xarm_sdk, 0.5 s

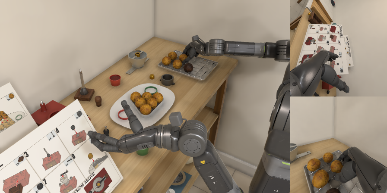R 584 -385 42, 58 16 -80, 51 -83 21, 27, tips 15 17 124, 15 73 125, 7 44 73, -10 40 65, -21 39 59. L 433 385 270, 97 -20 14, -24 -90 37, 96, tips 15 12 123, 21 -106 124, 4 -106 125, -13 -107 122, -28 -104 102. Base. Camera 45 801 772, 44 -66 -61, -84 -54 -1
right.set_servo_cartesian([584.1, -384.6, 42.1, 165.4, -34.3, 40.0])
right.set_gripper_position(238)
right.move_thumb(14.8, 16.6, 124.4)
right.move_index(15.1, 72.9, 125.1)
right.move_middle(6.7, 44.0, 73.2)
right.move_ring(-9.9, 40.1, 65.0)
right.move_little(-21.3, 38.9, 58.9)
left.set_servo_cartesian([432.8, 385.5, 270.4, 68.9, -66.5, 97.6])
left.set_gripper_position(850)
left.move_thumb(15.0, 12.0, 123.1)
left.move_index(21.1, -105.7, 124.2)
left.move_middle(4.0, -106.2, 125.3)
left.move_ring(-12.5, -106.9, 121.5)
left.move_little(-28.1, -104.4, 102.2)
base.move(0.0, 0.0, 0.0)

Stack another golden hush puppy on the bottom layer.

right.set_servo_cartesian([583.6, -351.7, 136.2, 167.8, -36.8, 41.4])
right.set_gripper_position(92)
right.move_thumb(15.8, 30.2, 122.3)
right.move_index(16.3, 61.6, 123.1)
right.move_middle(6.7, 44.0, 67.2)
right.move_ring(-9.8, 40.1, 59.3)
right.move_little(-20.8, 39.8, 54.2)
left.set_servo_cartesian([432.6, 385.6, 270.5, 69.0, -66.4, 97.6])
base.move(0.0, 0.1, 0.0)
